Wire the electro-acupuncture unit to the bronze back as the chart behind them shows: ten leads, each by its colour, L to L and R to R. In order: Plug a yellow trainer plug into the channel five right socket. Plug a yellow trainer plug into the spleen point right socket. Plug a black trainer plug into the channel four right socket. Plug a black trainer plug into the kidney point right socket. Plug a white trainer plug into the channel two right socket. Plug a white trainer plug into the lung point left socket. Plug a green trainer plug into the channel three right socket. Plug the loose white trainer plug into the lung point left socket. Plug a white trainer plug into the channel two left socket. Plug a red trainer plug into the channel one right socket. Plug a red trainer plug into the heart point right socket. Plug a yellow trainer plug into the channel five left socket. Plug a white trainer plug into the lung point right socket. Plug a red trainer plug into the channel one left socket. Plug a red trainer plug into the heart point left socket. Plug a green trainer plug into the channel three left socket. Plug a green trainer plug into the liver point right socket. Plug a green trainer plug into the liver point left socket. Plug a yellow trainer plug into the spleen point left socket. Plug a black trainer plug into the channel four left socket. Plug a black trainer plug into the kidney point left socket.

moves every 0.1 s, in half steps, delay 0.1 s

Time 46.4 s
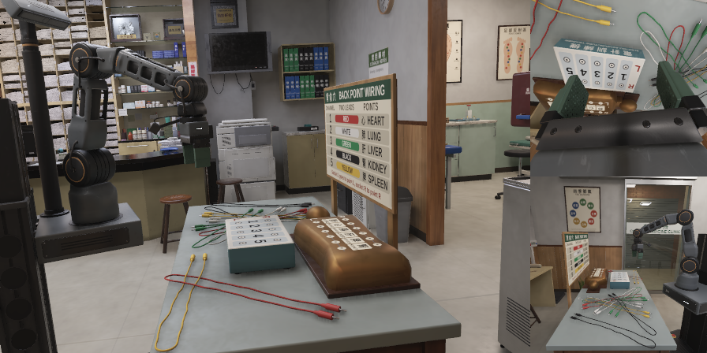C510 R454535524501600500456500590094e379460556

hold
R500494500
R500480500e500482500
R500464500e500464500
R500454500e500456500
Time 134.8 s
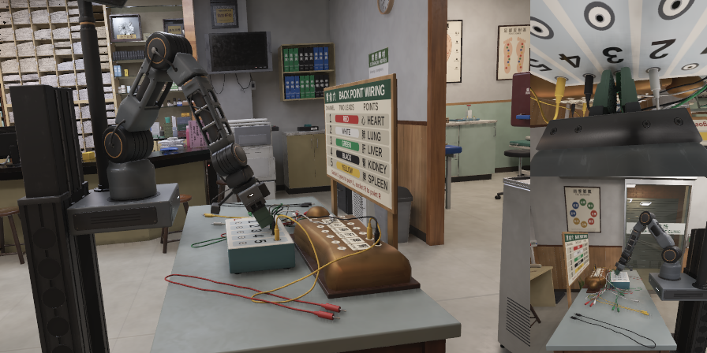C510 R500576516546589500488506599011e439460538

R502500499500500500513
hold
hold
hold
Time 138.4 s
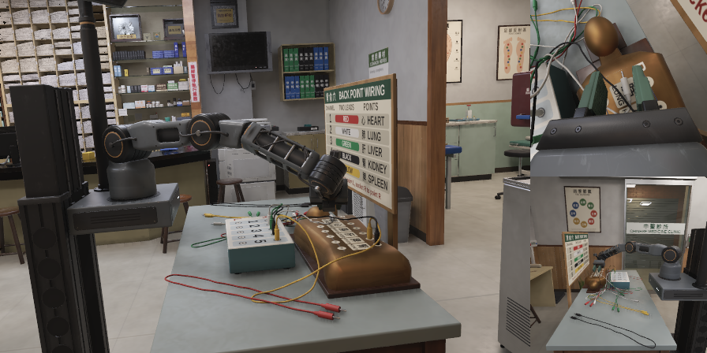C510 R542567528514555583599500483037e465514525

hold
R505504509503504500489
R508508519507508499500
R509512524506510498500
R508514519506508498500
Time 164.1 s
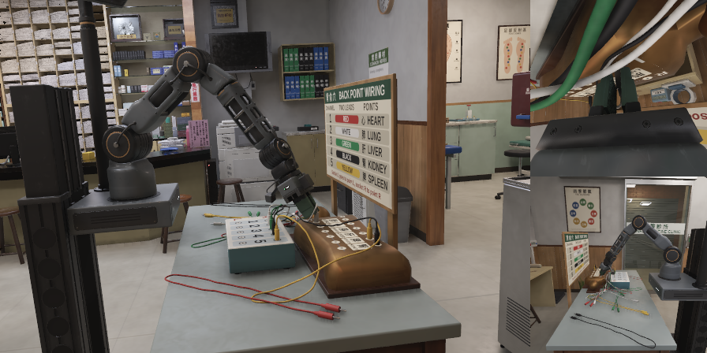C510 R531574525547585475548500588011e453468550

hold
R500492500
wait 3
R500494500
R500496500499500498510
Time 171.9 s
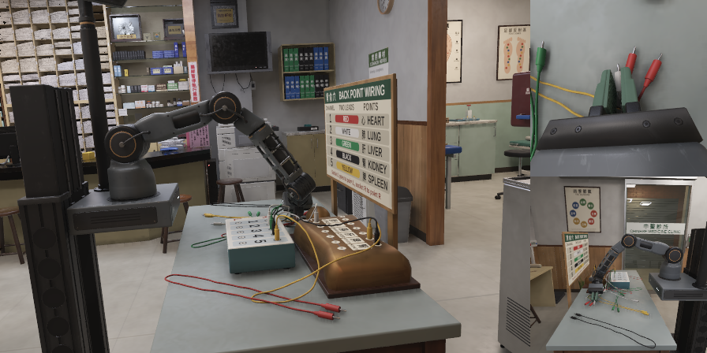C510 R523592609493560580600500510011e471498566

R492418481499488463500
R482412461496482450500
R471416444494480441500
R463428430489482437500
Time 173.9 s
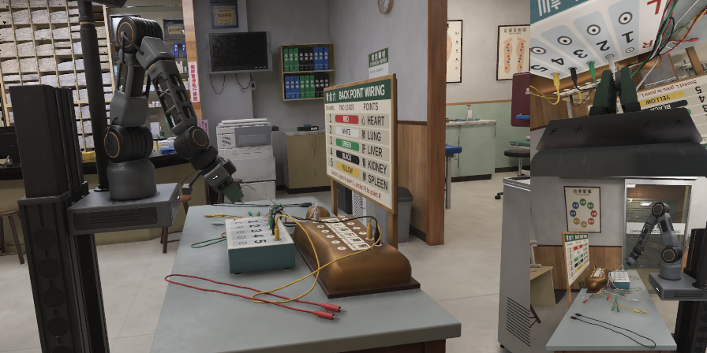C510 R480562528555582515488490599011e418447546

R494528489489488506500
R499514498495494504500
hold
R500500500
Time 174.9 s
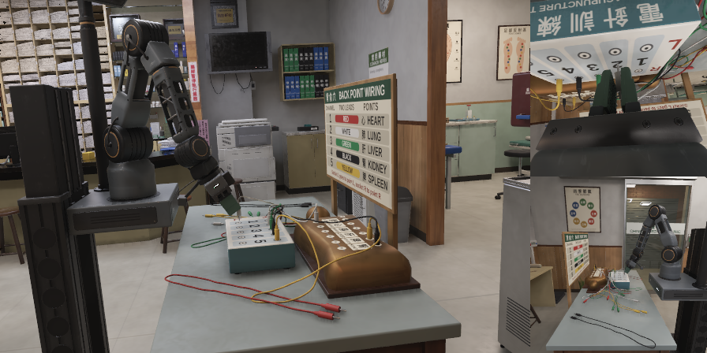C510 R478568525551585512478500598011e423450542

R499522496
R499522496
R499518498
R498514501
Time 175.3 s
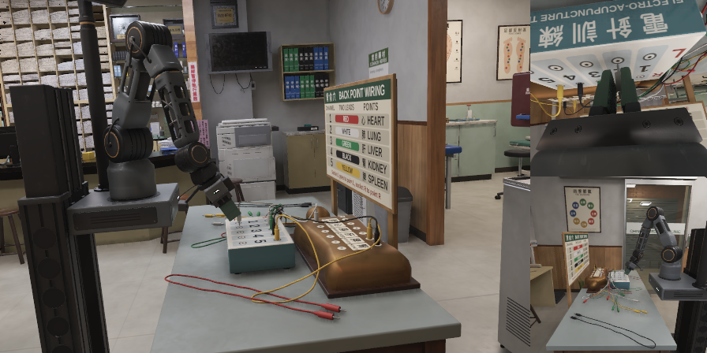C510 R478572524551585512478500598011e426452539

R500514500
hold
hold
R500504500498500501500
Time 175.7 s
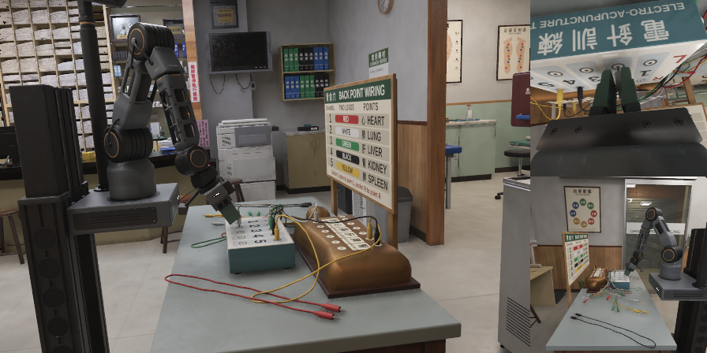C510 R477574524551585512478500597011e428453537

hold
hold
R500512500
R500522500
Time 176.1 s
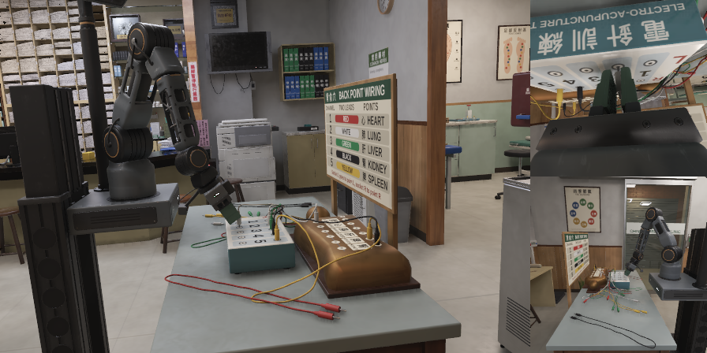C510 R477575524551585512478500597011e428453538

R500526500
R500528500
R500520500
R500518500
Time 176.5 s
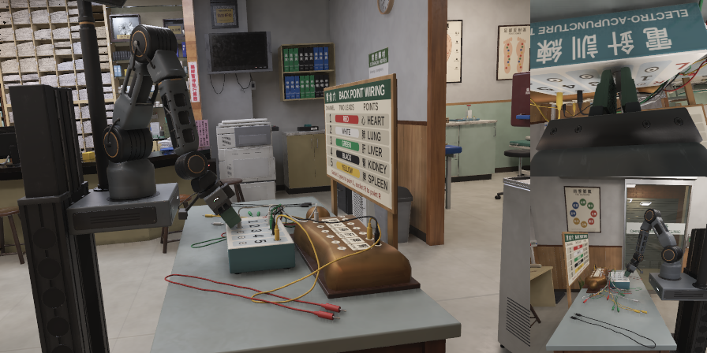C510 R478577524553584512477501597011e430455535

R500508500
R500498500
R500496500
hold
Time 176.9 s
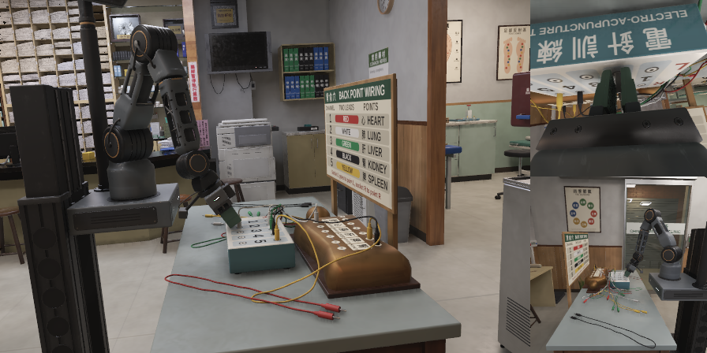C510 R478577524551585511478500597011e429455536

hold
R500498500
R500500500502500499511
hold
R500500500500500500500
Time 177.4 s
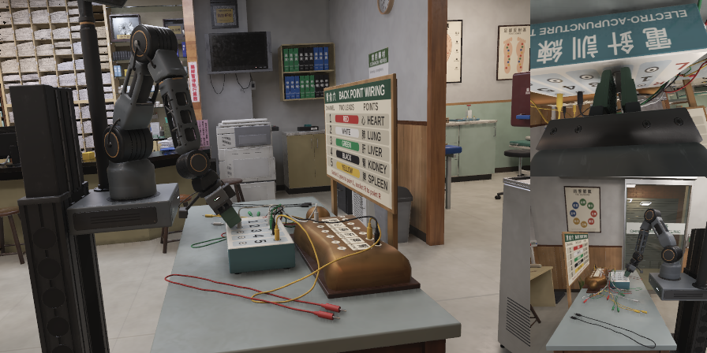C510 R478577524551585512478500597011e430455536

hold
hold
hold
R497498500
R490484497
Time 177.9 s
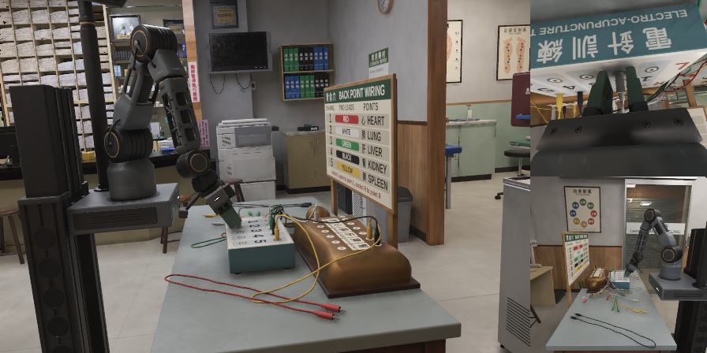C510 R478577524551586512478500597022e430455536

R483468495
R475450494
R471436492502502499515
R478428497506510495500
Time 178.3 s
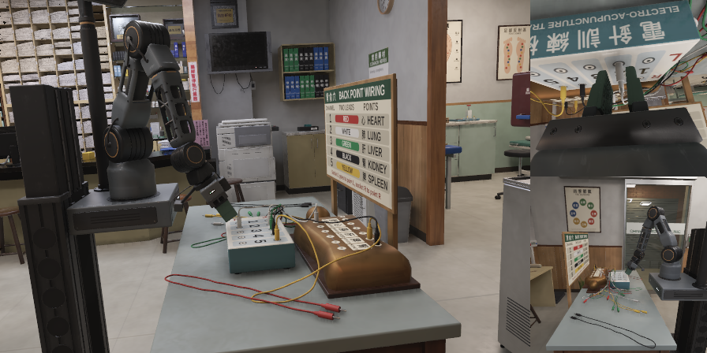C510 R474570523551585512478500597022e423450540

R492426506512522493500
R523430525528532493500
R551438549543536494500
R568456566554534501500
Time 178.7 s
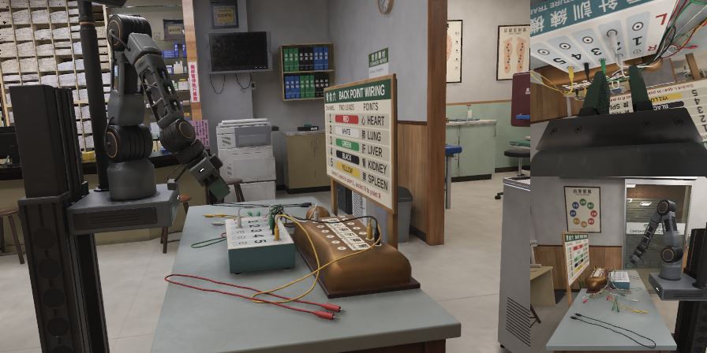C510 R473554525556582513492490599033e409444551

R573472580559528510500
R571486587559524517500
R566496590557522524500
R558506592555520531500
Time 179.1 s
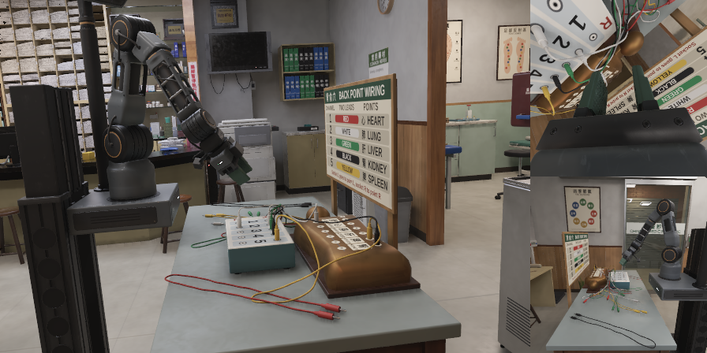C510 R488547542556576533516451586037e413445553

R551512593553518535500
R541520590549518540500
R533526586545520544500
R526532581540520550500
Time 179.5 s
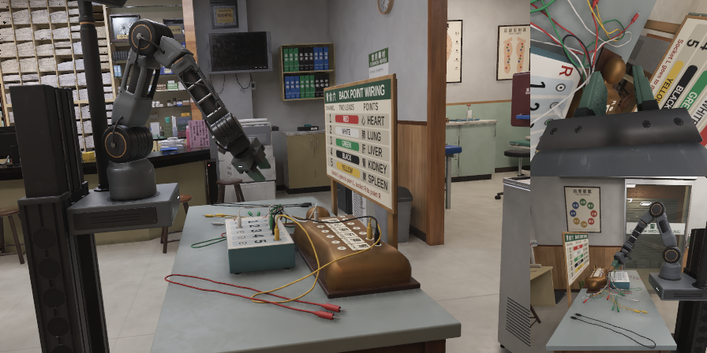C510 R499550562543572555542430558037e426449552

R520538576537520553500
R515548570532520554500
R510554564528520554500
R506564556523520558500
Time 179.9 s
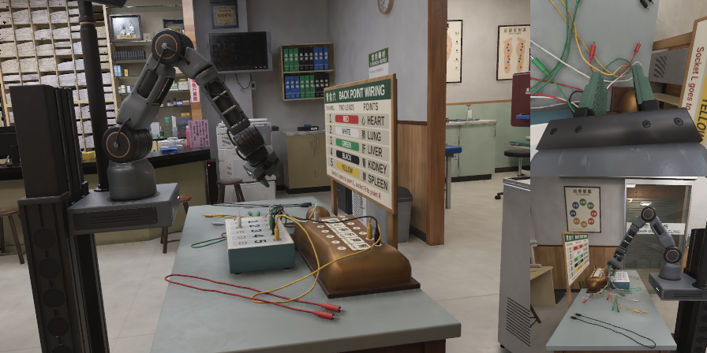C510 R503558578525568569575441531037e440457554

R503572549522520559500
R500580538516520556500
R500582528513518551500
R499570518508514539500
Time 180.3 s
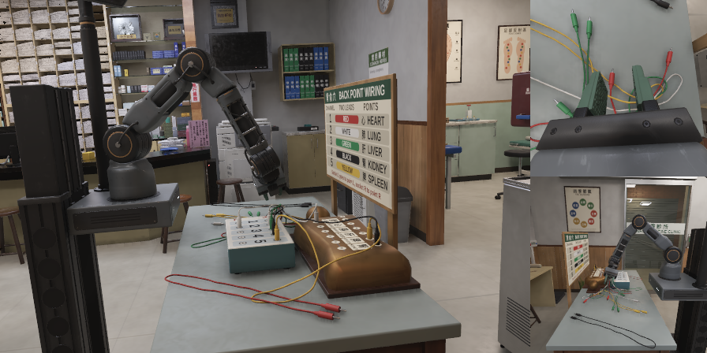C510 R504573589507563577596476511037e455470556

R499554508504510525500
R498536504502508516500
R498524501500506510500
R500512500501502504500
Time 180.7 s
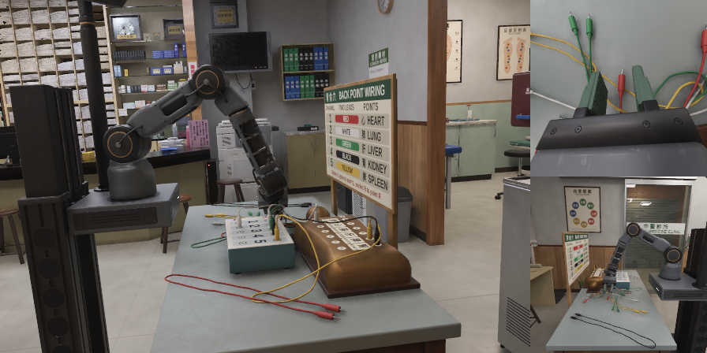C510 R504585592499560580600498502037e464481556

R500504500
hold
hold
hold
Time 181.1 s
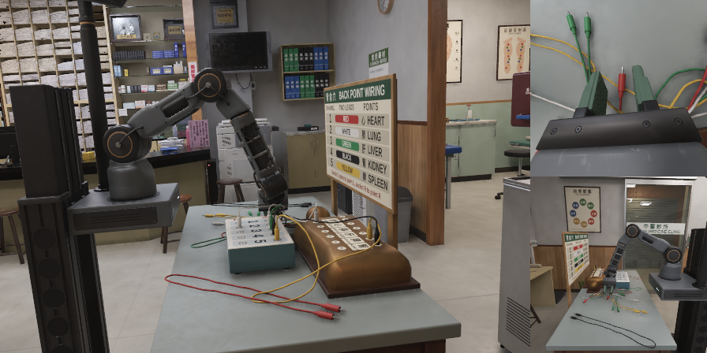C510 R504587592499560580600500501037e464483556

R500502500502506499487
R500504500504514499500
R501506502507522499500
R501508502510526500500
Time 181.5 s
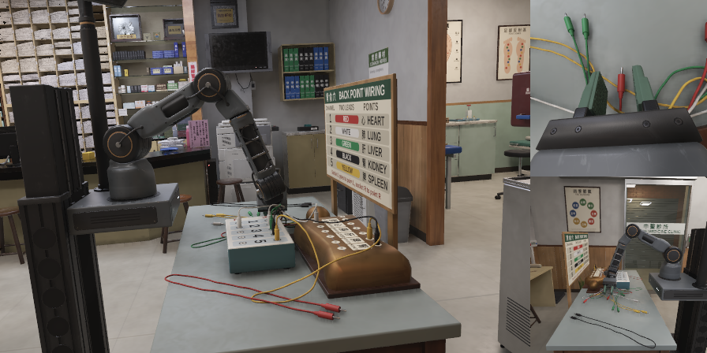C510 R504587592503559581600499496037e464483555

R500514500507518499500
R500518500503510500500
R500522500
R500520500
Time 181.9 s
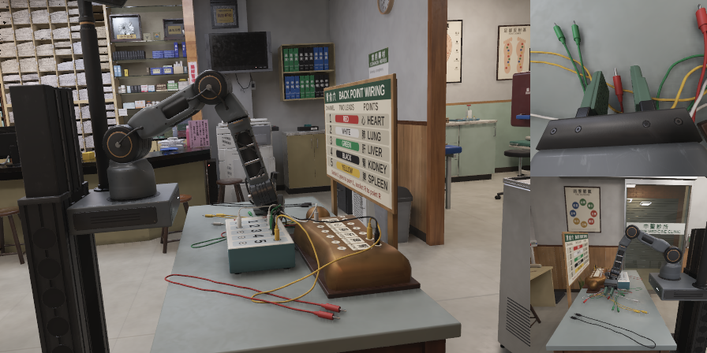C510 R504590592514555582599500483028e465485554

R500514500
hold
hold
R500500500500500500477
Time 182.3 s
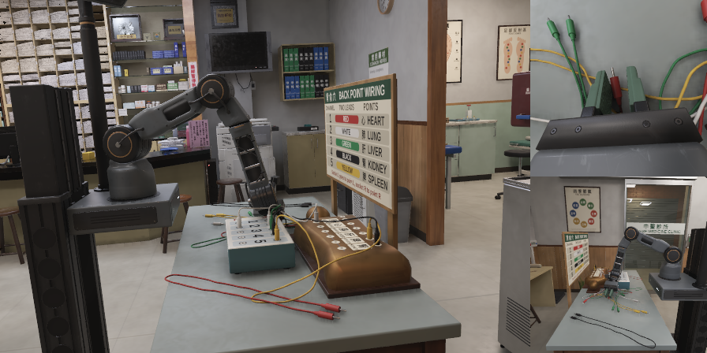C510 R504593592515555582598500482024e466487554

hold
hold
hold
hold
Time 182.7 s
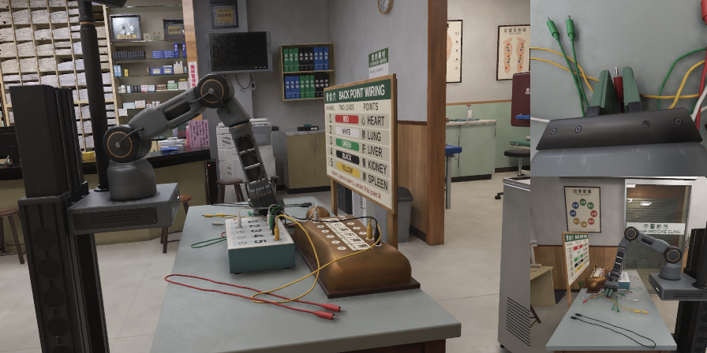C510 R504593592515555582598500482012e466487554

hold
hold
hold
R503498513
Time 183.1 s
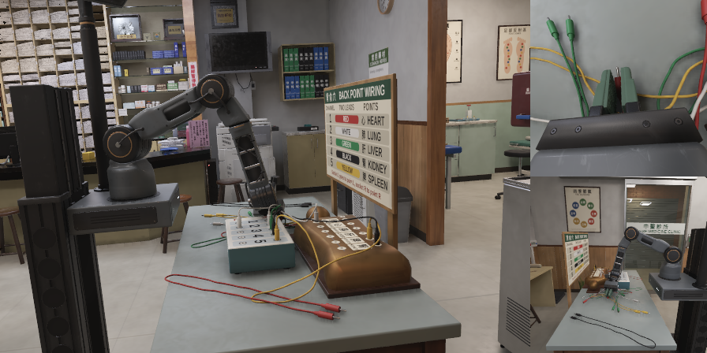C510 R504593592515555582598500482011e466487554

R504496528
R507498538
R507502541
R506506536
